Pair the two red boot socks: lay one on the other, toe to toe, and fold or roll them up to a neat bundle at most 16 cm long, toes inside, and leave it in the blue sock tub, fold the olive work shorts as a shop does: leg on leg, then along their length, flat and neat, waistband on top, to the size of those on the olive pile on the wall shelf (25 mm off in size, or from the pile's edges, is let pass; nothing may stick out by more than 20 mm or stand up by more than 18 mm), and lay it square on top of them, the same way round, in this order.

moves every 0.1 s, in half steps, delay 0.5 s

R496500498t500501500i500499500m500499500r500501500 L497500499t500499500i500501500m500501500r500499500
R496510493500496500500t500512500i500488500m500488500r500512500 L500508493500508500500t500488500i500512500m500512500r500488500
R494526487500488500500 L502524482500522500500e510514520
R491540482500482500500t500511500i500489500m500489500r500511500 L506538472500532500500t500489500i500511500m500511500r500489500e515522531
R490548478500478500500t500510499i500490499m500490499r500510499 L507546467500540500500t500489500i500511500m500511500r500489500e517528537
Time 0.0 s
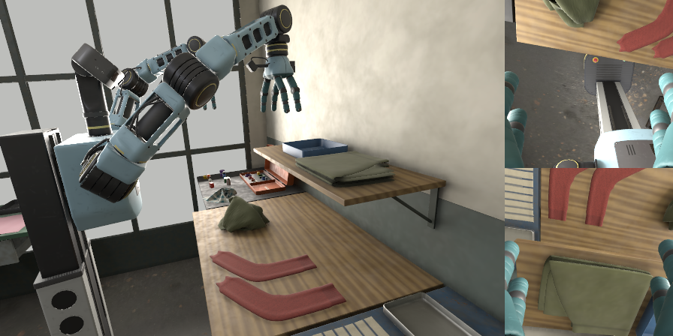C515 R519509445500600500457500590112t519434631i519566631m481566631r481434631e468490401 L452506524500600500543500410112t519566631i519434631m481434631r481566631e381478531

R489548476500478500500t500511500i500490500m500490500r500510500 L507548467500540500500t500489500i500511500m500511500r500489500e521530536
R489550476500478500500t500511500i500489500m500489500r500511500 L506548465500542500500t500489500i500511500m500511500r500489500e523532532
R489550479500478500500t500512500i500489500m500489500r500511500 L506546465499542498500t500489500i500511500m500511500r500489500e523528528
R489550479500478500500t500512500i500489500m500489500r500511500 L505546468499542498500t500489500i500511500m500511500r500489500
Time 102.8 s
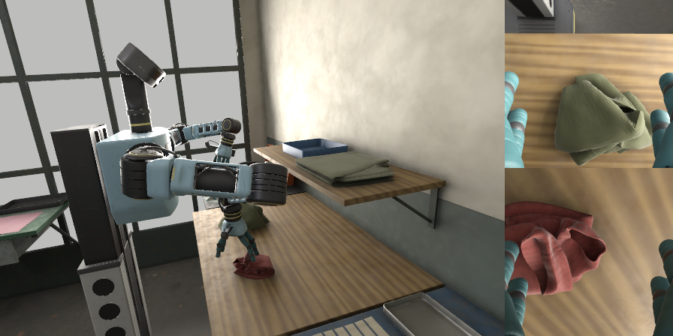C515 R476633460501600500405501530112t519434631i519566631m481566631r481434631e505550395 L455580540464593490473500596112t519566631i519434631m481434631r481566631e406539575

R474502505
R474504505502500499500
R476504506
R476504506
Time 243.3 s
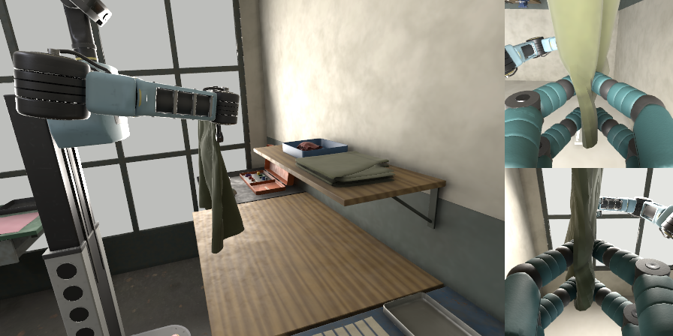C515 R469506456473500596404500473000t520492632i519508633m481501630r481487630e426492355 L448506534527505404596500527000t519505632i519492632m481492633r481508633e358493598

hold
hold
hold
hold
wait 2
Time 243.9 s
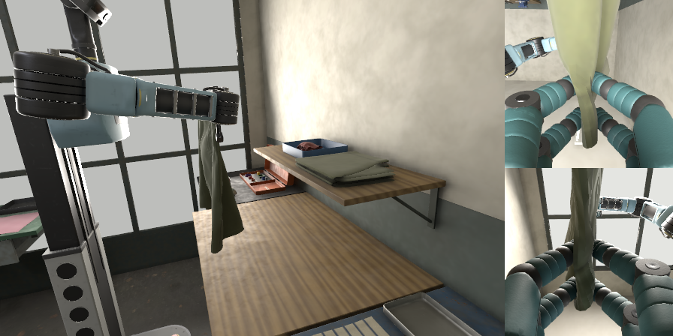C515 R469506456473500596404500473000t520492632i519508633m481501630r481487630e426492355 L448506534527505404596500527000t519505632i519492632m481492633r481508633e358493598

hold
R498498497502502499500 L496498500
R498498494 L495498503
R497500492 L494498506
R497500492 L493498507
R498500494
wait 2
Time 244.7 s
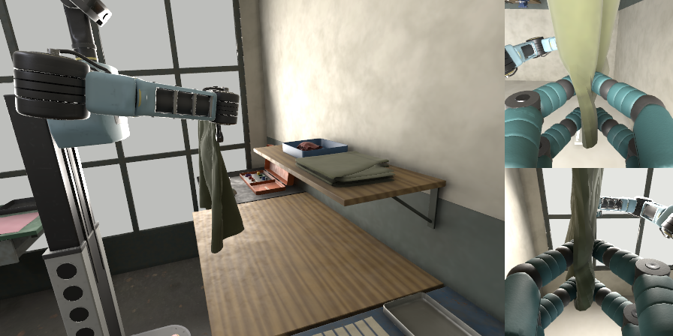C515 R469505456473500596404500473000t520492632i519508633m481501630r481487630e426492355 L448505534527505404596500527000t519505632i519492632m481492633r481508633e358493598

hold
hold
hold
hold
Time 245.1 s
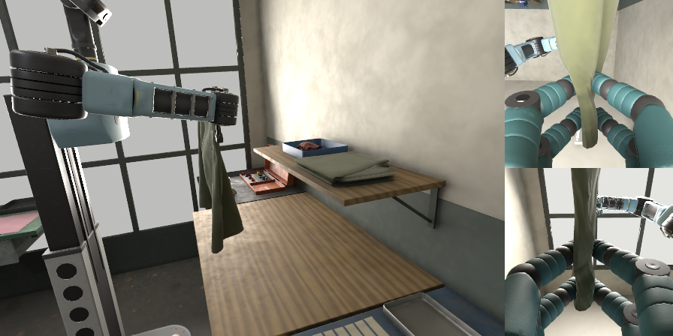C515 R469506455474500597403500474000t520492632i519508633m481501630r481487630e425491354 L447505535527505404596500527000t519505632i519492632m481492633r481508633e357492598

hold
hold
hold
hold
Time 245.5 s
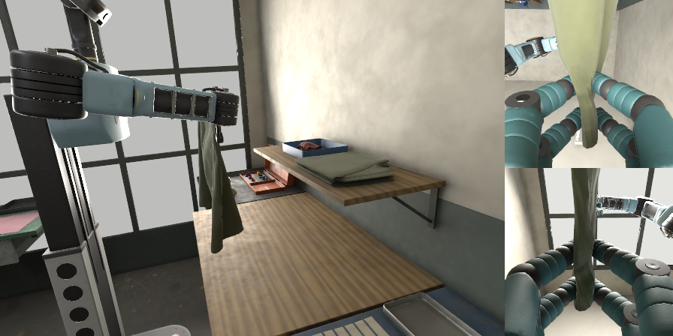C515 R470506455474500597403500474000t520492632i519508633m481501630r481487630e425491354 L447505535527505404596500527000t519505632i519492632m481492633r481508633e357492598

R489500498496500498500 L491500497506500501500
R482500495493500497500 L483502496511500502500
R476500492491500497500 L477502494517500504500
R473500491491500497500 L474500493519500504500
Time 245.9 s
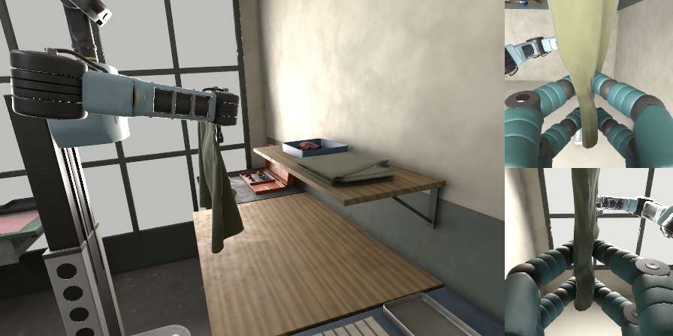C515 R470506455474500597403500474000t520492632i519508633m481501630r481487630e425491354 L447505535527505404596500527000t519505632i519492632m481492633r481508633e357492598

R473502491491498497500 L474500493519500504500
R474502493491498497500 L475500495519502504500
R476502492489498498500 L475502495519502504500
R476502492488500496500 L476502492520502506500
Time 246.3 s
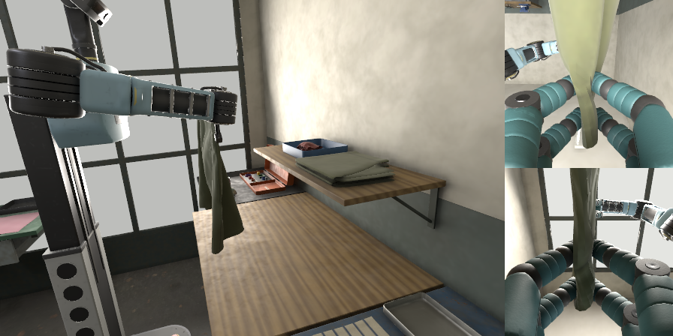C515 R468506455474502597403500474000t520492632i519508633m481501630r481487630e424491354 L446506534527509404596500527000t519505632i519492632m481492633r481508633e356492598

R474502493489500498500 L474502493520500506500
R474502493491500497500 L473500491519500507500
R472502494491500497500 L474500493518500505500
R474502493491500497500 L476500492518500505500
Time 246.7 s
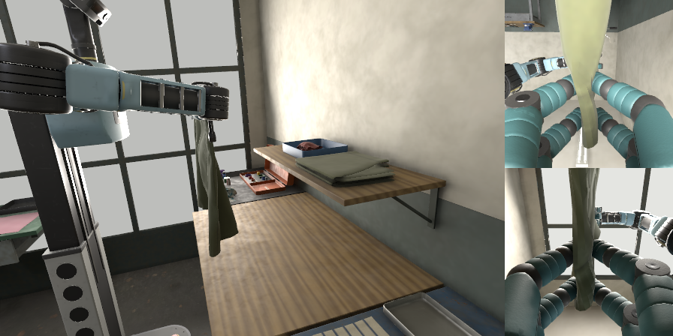C515 R464507453473508596404500473000t520492632i519508633m481501630r481487630e421489352 L442506533526520406596500527000t519505632i519492632m481492633r481508633e353489598

R474502493489498498500 L476502492519502504500
R477502494491498497500 L477502494519500504500
R482500495 L482500495
R490500495496500498500 L489500498507500503500
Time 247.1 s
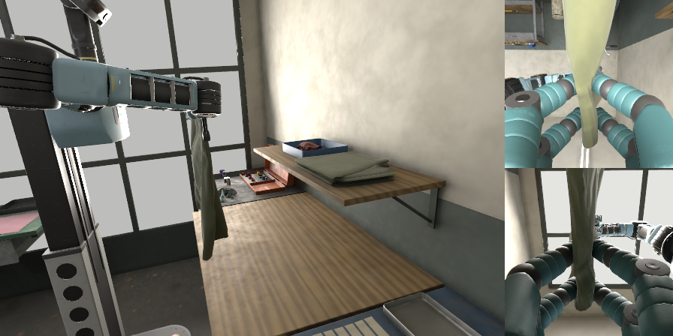C515 R461507452474514596404500474000t520492632i519508633m481501630r481487630e417487351 L438507532525531408596500527000t519505632i519492632m481492633r481508633e350487597

hold
hold
hold
hold
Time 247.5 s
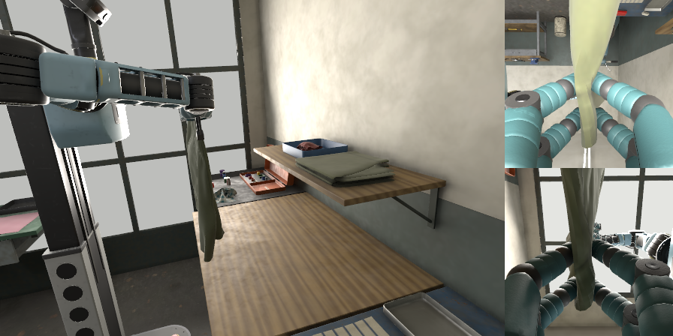C515 R457508451474520594404500473000t520492632i519508633m481501630r481487630e414485350 L435508531524542412596500526000t519505632i519492632m481492633r481508633e347485596

R497498499
hold
hold
hold
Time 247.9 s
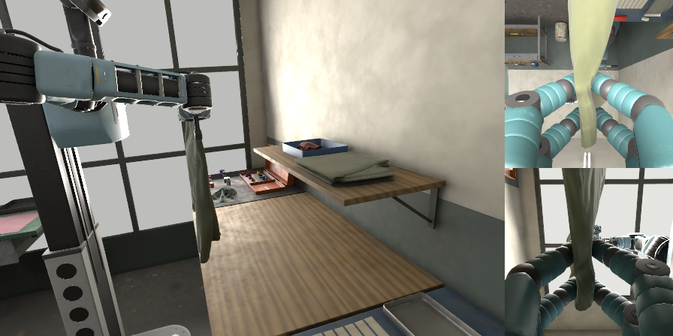C515 R456508451474521594404500473000t520492632i519508633m481501630r481487630e413485350 L434508531524543413597500526000t519505632i519492632m481492633r481508633e347484596

hold
hold
hold
hold
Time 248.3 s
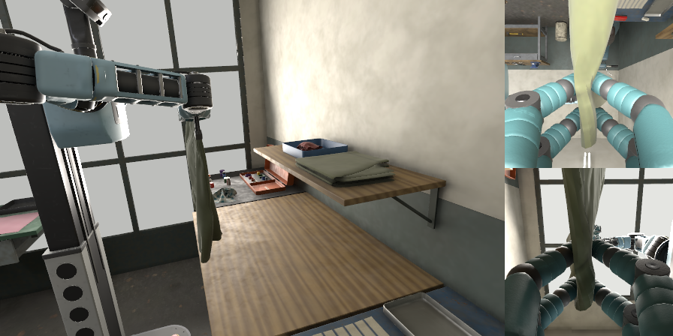C515 R456508451474521594404500473000t520492632i519508633m481501630r481487630e413485350 L434508531524543413597500526000t519505632i519492632m481492633r481508633e347484596

hold
hold
hold
hold
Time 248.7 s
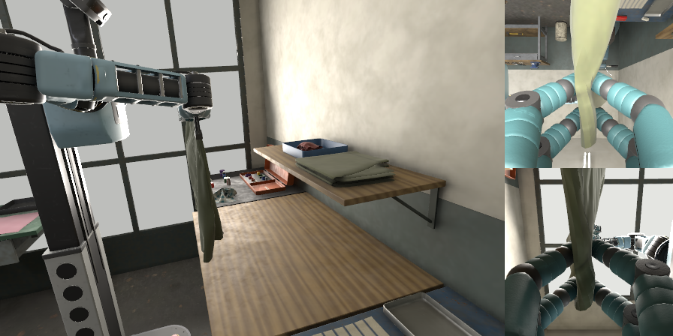C515 R456508451474521594404500473000t520492632i519508633m481501630r481487630e413485350 L434508531524543413597500526000t519505632i519492632m481492633r481508633e347484596

hold
hold
hold
hold
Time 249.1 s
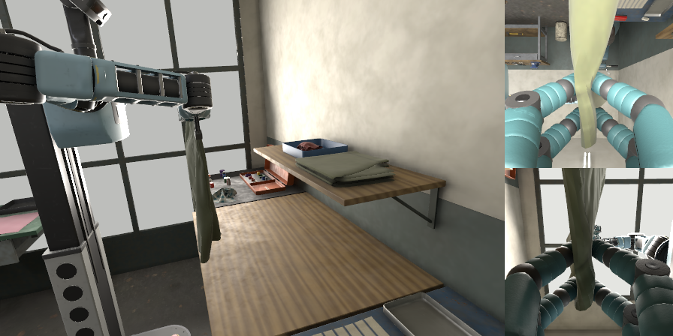C515 R456508451474521594404500473000t520492632i519508633m481501630r481487630e413485350 L434508531524543413597500526000t519505632i519492632m481492633r481508633e347484596

hold
hold
hold
hold
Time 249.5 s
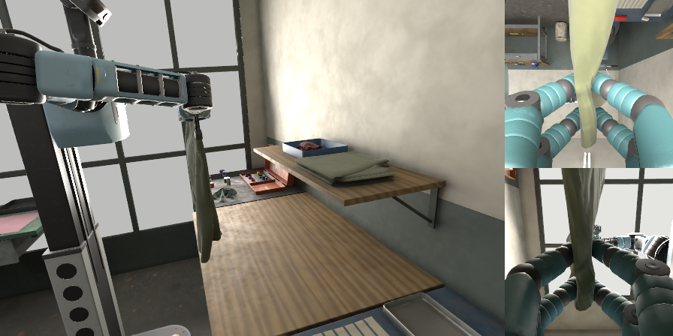C515 R456508451474521594404500473000t520492632i519508633m481501630r481487630e413485350 L434508531524543413597500526000t519505632i519492632m481492633r481508633e347484596

hold
hold
hold
hold
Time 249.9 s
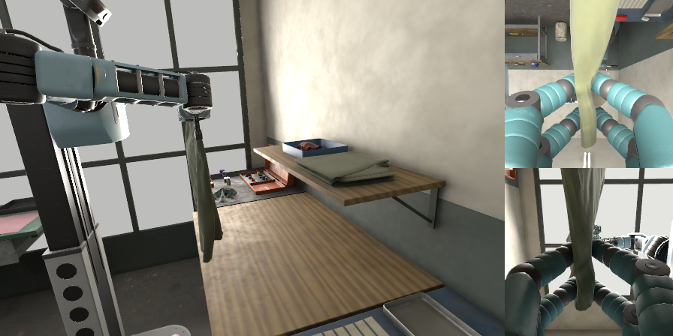C515 R456508451474521594404500473000t520492632i519508633m481501630r481487630e413485350 L434508531524543413597500526000t519505632i519492632m481492633r481508633e347484596

hold
hold
hold
hold
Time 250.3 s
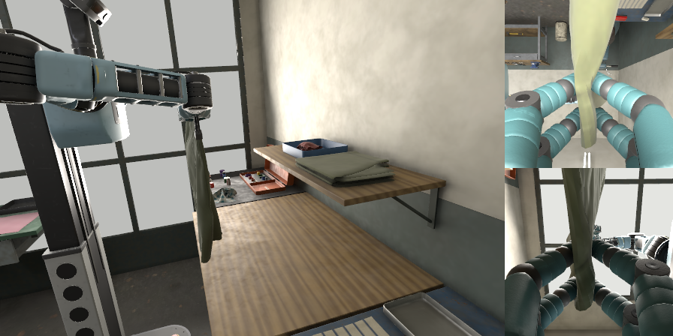C515 R456508451474521594404500473000t520492632i519508633m481501630r481487630e413485350 L434508531524543413597500526000t519505632i519492632m481492633r481508633e347484596

hold
hold
hold
hold
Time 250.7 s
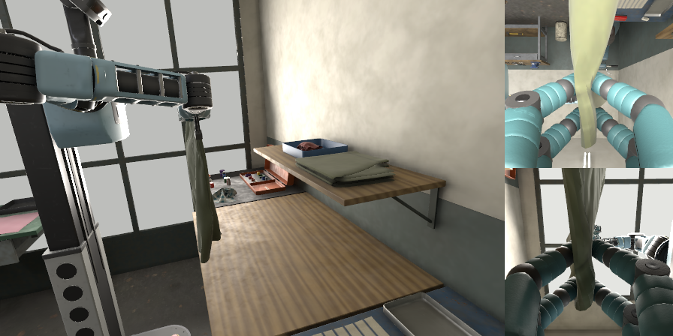C515 R456508451474521594404500473000t520492632i519508633m481501630r481487630e413485350 L434508531524543413597500526000t519505632i519492632m481492633r481508633e347484596

hold
hold
hold
hold
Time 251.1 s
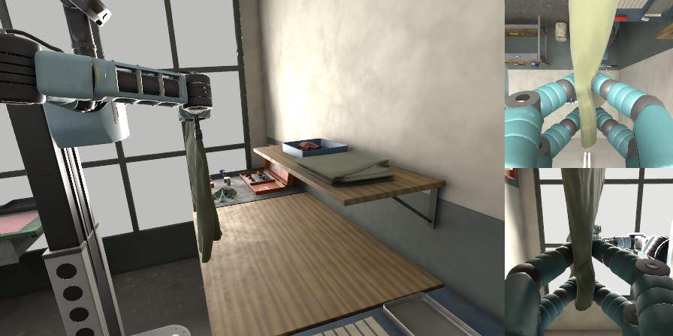C515 R456508451474521594404500473000t520492632i519508633m481501630r481487630e413485350 L434508531524543413597500526000t519505632i519492632m481492633r481508633e347484596

hold
hold
hold
B498500500
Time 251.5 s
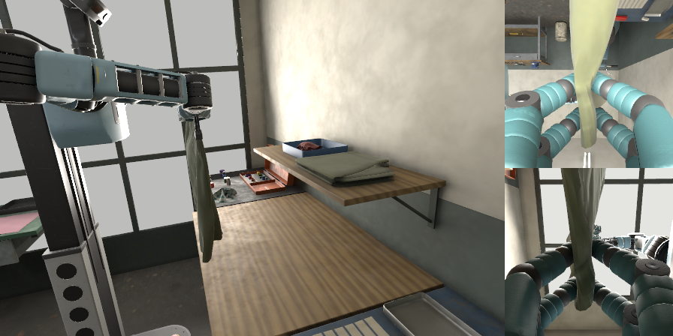C515 R456508451474521594404500473000t520492632i519508633m481501630r481487630e413485350 L434508531524543413597500526000t519505632i519492632m481492633r481508633e347484596

B488500500
B473500500
B458500500
B450500500
B450500500
B459500500
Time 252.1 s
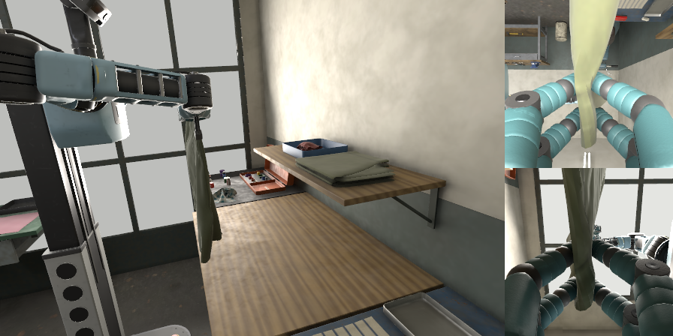C515 R456508451474521594404500473000t520492632i519508633m481501630r481487630e413485350 L434508531523543413597500526000t519505632i519492632m481492633r481508633e347484596

B475500500
hold
hold
hold
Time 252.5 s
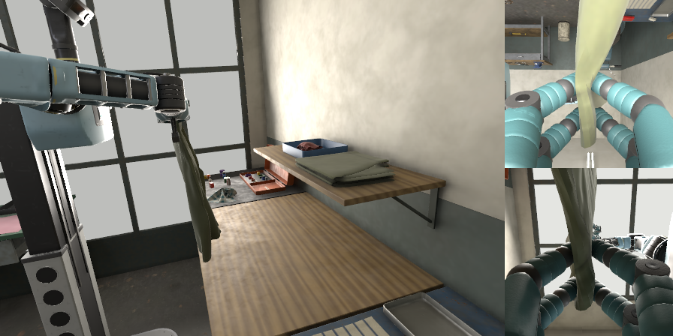C515 R439508446474521594404501473000t520492632i519508633m481501630r481487630e398484345 L417508526524543413597500526000t519505632i519492632m481492633r481508633e331484592

hold
L483494496
hold
hold
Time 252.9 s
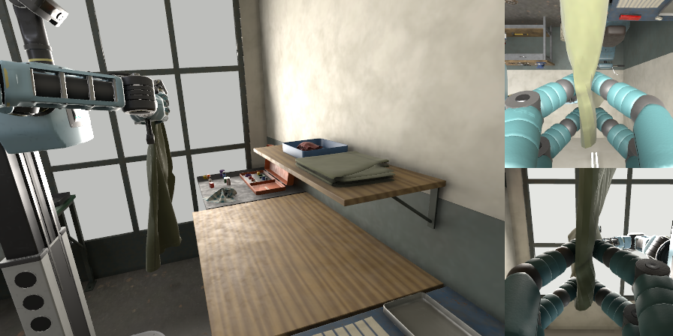C515 R429508443474521594404501473000t520492632i519508633m481501630r481487630e388485343 L407508524524543413597500526000t519505632i519492632m481492633r481508633e322485589

hold
hold
hold
hold
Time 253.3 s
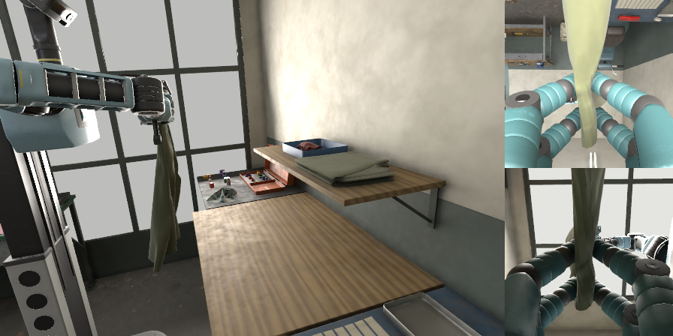C515 R431508444474521594404500473000t520492632i519508633m481501630r481487630e388485343 L409508524524543413597500526000t519505632i519492632m481492633r481508633e321484589

hold
hold
hold
hold
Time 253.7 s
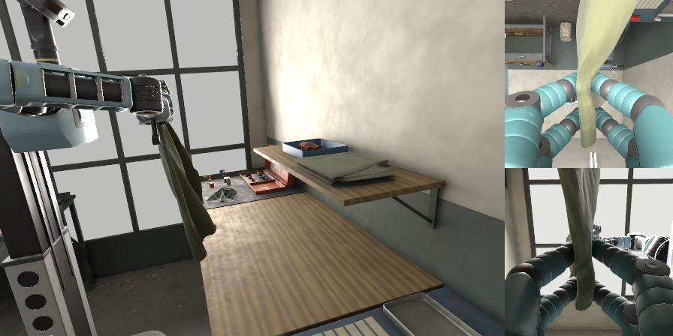C515 R432508444474521594404500473000t520492632i519508633m481501630r481487630e388485343 L410508524523543413597500526000t519505632i519492632m481492633r481508633e322484589

hold
hold
hold
hold
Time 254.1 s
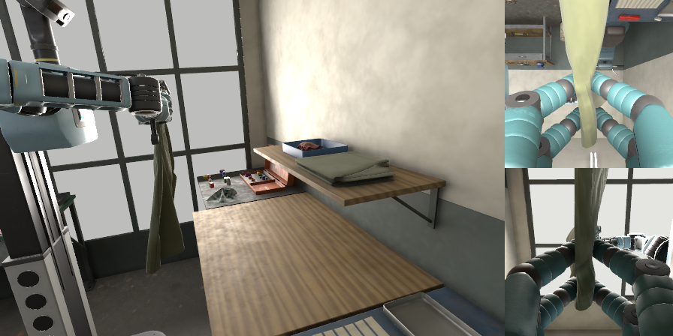C515 R431508444474521594404501473000t520492632i519508633m481501630r481487630e388485343 L409508524524543413597500526000t519505632i519492632m481492633r481508633e321484589

hold
hold
hold
hold
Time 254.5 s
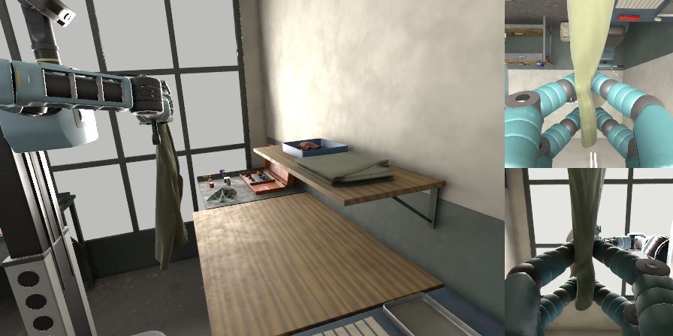C515 R431508444474521594404500473000t520492632i519508633m481501630r481487630e388485343 L409508524523543413597500526000t519505632i519492632m481492633r481508633e322484589

hold
hold
hold
hold
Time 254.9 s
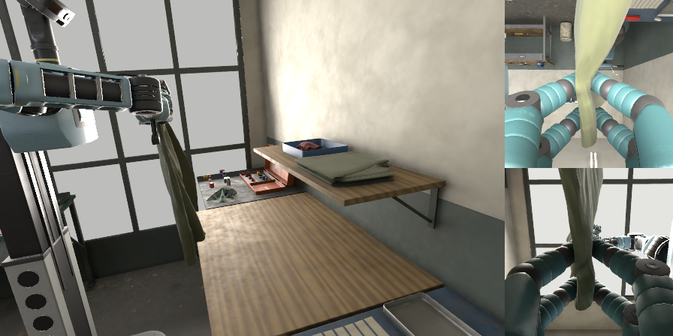C515 R431508444474521594404500473000t520492632i519508633m481501630r481487630e388485343 L409508524524543413597500526000t519505632i519492632m481492633r481508633e322484589

hold
hold
hold
hold
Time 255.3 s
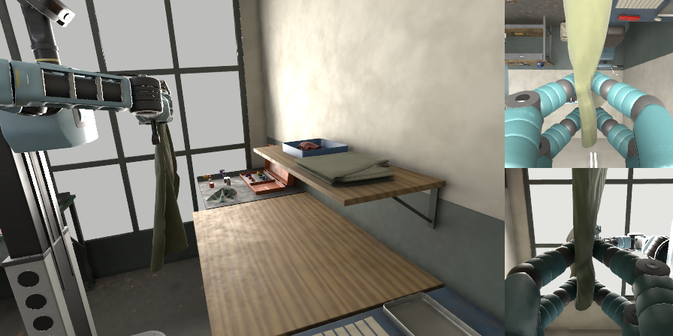C515 R431508444474521594404500473000t520492632i519508633m481501630r481487630e388485343 L409508524524543413597500526000t519505632i519492632m481492633r481508633e322484589

hold
hold
hold
hold
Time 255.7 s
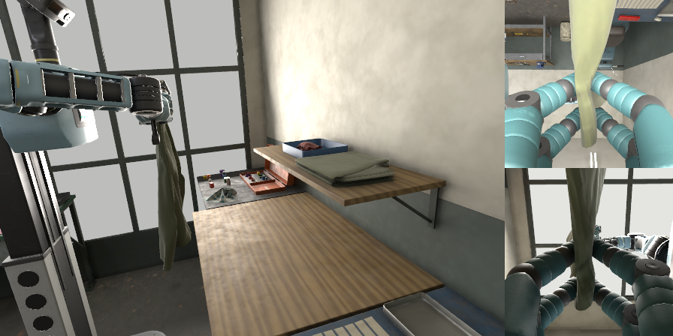C515 R431508444474521594404500473000t520492632i519508633m481501630r481487630e388485343 L409508524524543413597500526000t519505632i519492632m481492633r481508633e322484589

hold
hold
hold
hold
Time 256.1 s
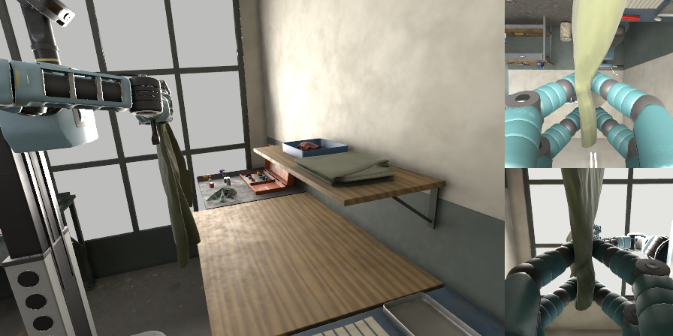C515 R431508444474521594404500473000t520492632i519508633m481501630r481487630e388485343 L409508524524543413597500526000t519505632i519492632m481492633r481508633e322484589

hold
hold
hold
hold
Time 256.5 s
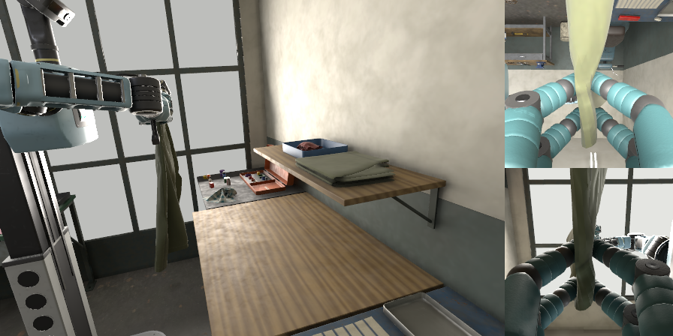C515 R431508444474521594404500473000t520492632i519508633m481501630r481487630e388485343 L409508524524543413597500526000t519505632i519492632m481492633r481508633e322484589

hold
hold
hold
hold
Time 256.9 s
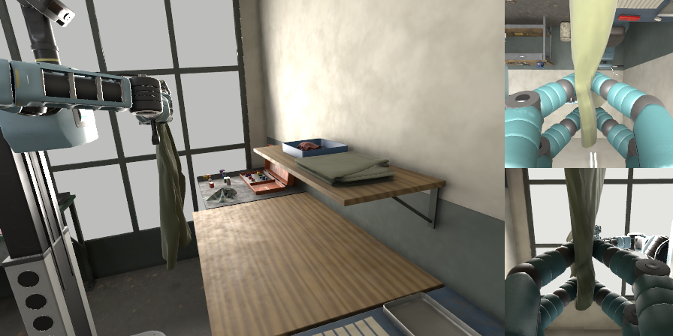C515 R431508444474521594404500473000t520492632i519508633m481501630r481487630e388485343 L409508524524543413597500526000t519505632i519492632m481492633r481508633e322484589

hold
hold
hold
hold
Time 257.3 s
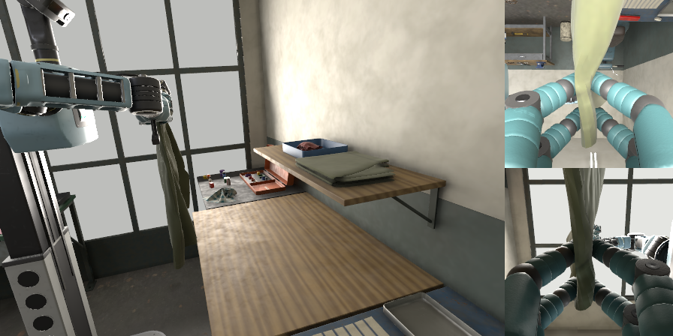C515 R431508444474521594404500473000t520492632i519508633m481501630r481487630e388485343 L409508524524543413597500526000t519505632i519492632m481492633r481508633e322484589

hold
hold
hold
hold
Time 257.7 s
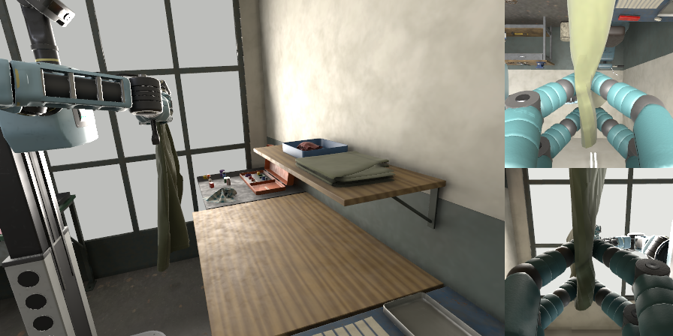C515 R431508444474521594404500473000t520492632i519508633m481501630r481487630e388485343 L409508524524543413597500526000t519505632i519492632m481492633r481508633e322484589

hold
hold
hold
hold
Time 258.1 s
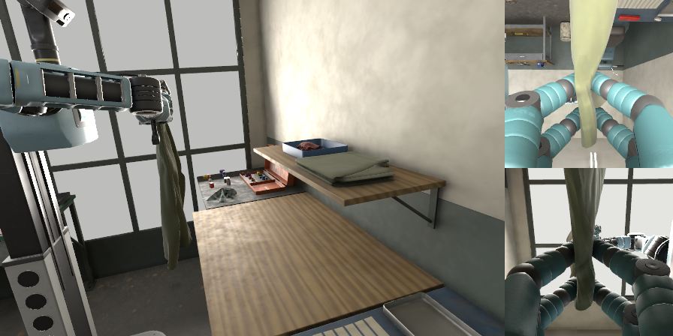C515 R431508444474521594404500473000t520492632i519508633m481501630r481487630e388485343 L409508524524543413597500526000t519505632i519492632m481492633r481508633e322484589

hold
hold
hold
hold
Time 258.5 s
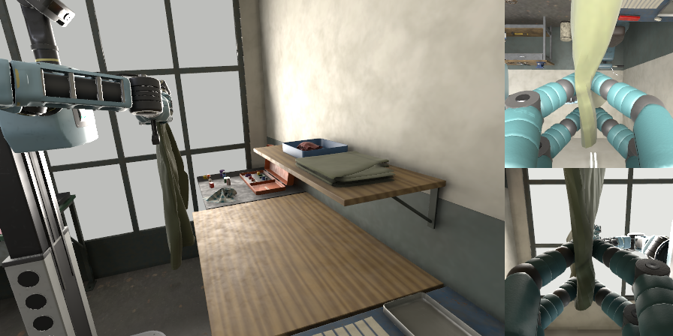C515 R431508444474521594404500473000t520492632i519508633m481501630r481487630e388485343 L409508524524543413597500526000t519505632i519492632m481492633r481508633e322484589

hold
hold
L497500499
R497504499 L497504499
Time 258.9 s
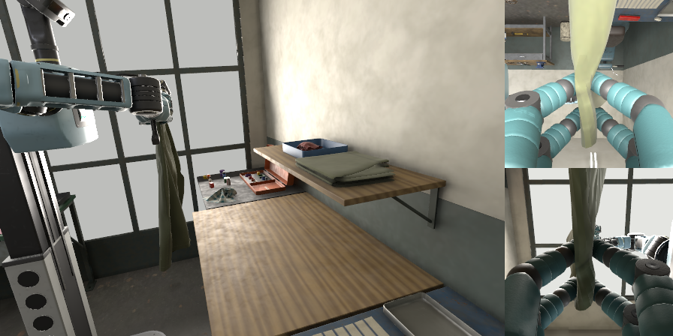C515 R431508444474521594404500473000t520492632i519508633m481501630r481487630e388485343 L409508524524543413597500526000t519505632i519492632m481492633r481508633e322484589

R497510499e503514501 L497512499e503514501
R497520499e501524502 L497520499e503524501
R497530499e500536500 L497530499e501536502
R497540499e500542500 L497538499e500544500
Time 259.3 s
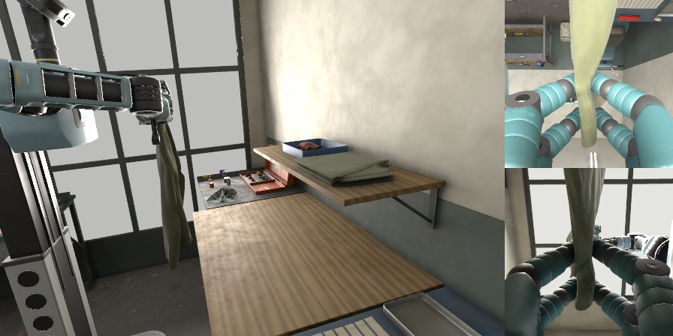C515 R431508444474521594404500473000t520492632i519508633m481501630r481487630e388485343 L409508524524543413597500526000t519505632i519492632m481492633r481508633e322484589

R497548499e500550500 L497548499e500550500
R497558499e503554501 L497558499e500554500
R497564499e503556501 L497566499e500556500
R499564498e503556501 L497564499e500556500
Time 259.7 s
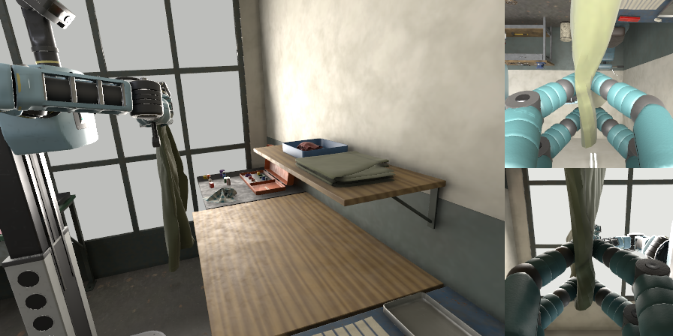C515 R431510444474521594404500473000t520492632i519508633m481501630r481487630e388486343 L409510524523543413597500526000t519505632i519492632m481492633r481508633e322486589

R499558498e503556501 L497558499e500556500
R497556499e500556500 L497556499e500556500
R497556499e500558500 L496556500e500556500
R496556498e500558500 L496556500e500558500
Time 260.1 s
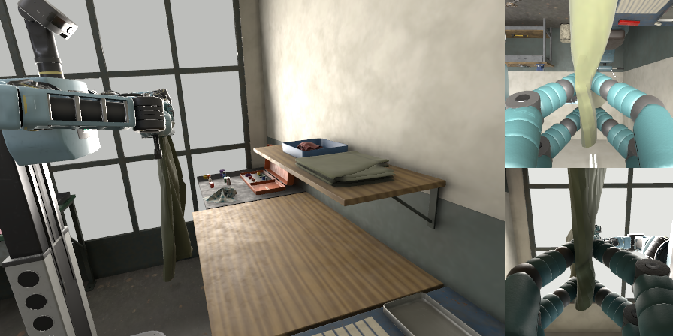C515 R431519444474521594404500473000t520492632i519508633m481501630r481487630e388494343 L409519524524543413597500526000t519505632i519492632m481492633r481508633e322493589

R497556499e500558500 L498556501e500560500
R497556499e500560500 L497556499e503560501
R497558499e500560500 L497558499e503560501
R497558499e500560500 L497558499e500560500
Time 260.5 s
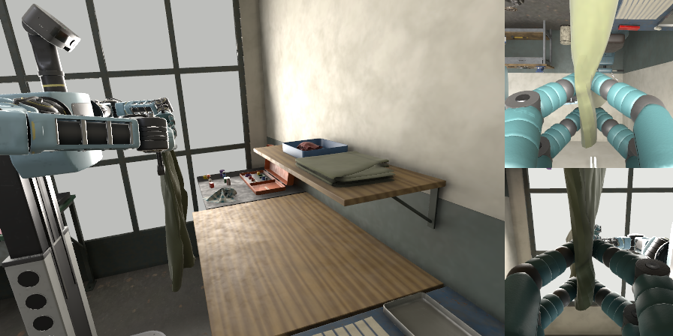C515 R431529444474521594404500473000t520492632i519508633m481501630r481487630e388503343 L409529524524543413597500526000t519505632i519492632m481492633r481508633e322502589

R497560499e500560500 L497560499e500560500
R497556499e500560500 L497556499e501560502
R499556498e500560500 L497556499e501560502
R499554498e500558500 L497554499e501560502
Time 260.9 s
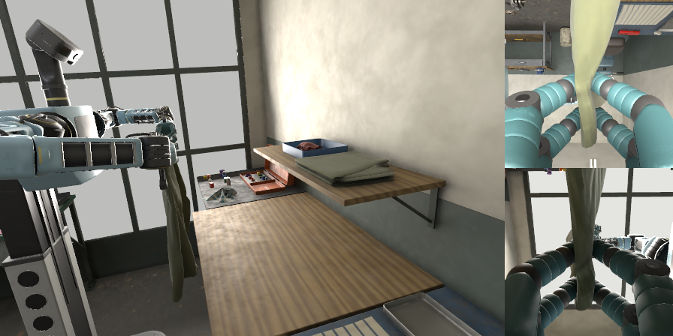C515 R431538444474521594404500473000t520492632i519508633m481501630r481487630e388513343 L409539524524543413597500526000t519505632i519492632m481492633r481508633e322512589

R497556499e500558500 L497556499e501558502
R497554499e500556500 L498554501e500556500
R497552499e500554500 L498552501e500554500
R497554499e500554500 L498552501e500554500
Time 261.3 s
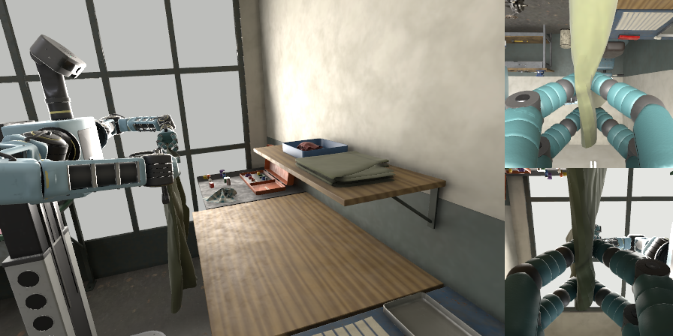C515 R431548444474521594404500473000t520492632i519508633m481501630r481487630e388523343 L409548524524543413597500526000t519505632i519492632m481492633r481508633e322522589

R497556499e500556500 L497556499e500556500
R497556499e500558500 L497558499e500558500
R499556498e500558500 L497556499e500560500
R499558498e500560500 L497556499e500560500
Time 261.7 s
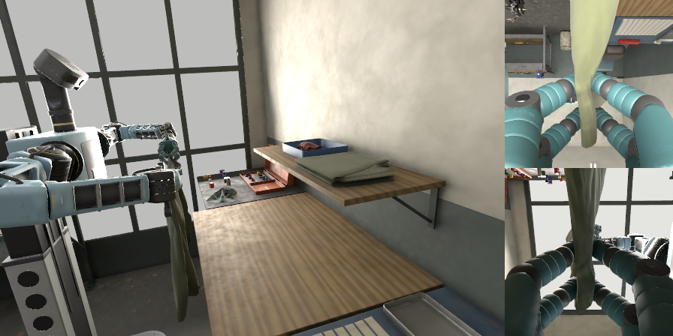C515 R431557444474521594404500473000t520492632i519508633m481501630r481487630e388532343 L409558524524543413597500526000t519505632i519492632m481492633r481508633e322531589

R499558498e500560500 L497558499e500562500
R497560499e500562500 L497560499e500562500
R497558499e500562500 L497558499e500562500
R497560499e500562500 L497558499e500560500
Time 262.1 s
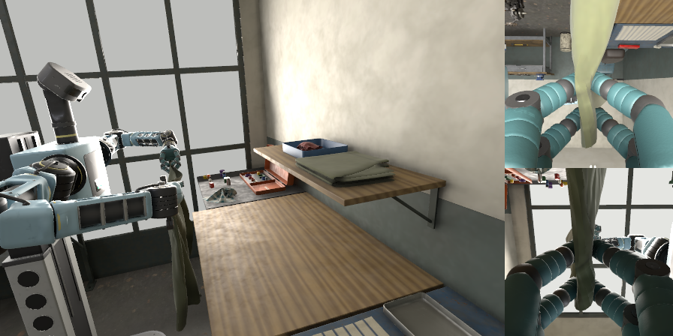C515 R431567444474521594404500473000t520492632i519508633m481501630r481487630e388541343 L409567524524543413597500526000t519505632i519492632m481492633r481508633e322540589

R497558499e500560500 L497558499e500560500
R497556499e500560500 L498556501e501560502
R497552499e500558500 L498552501e501560502
R499544498e500556500 L498544501e501558502
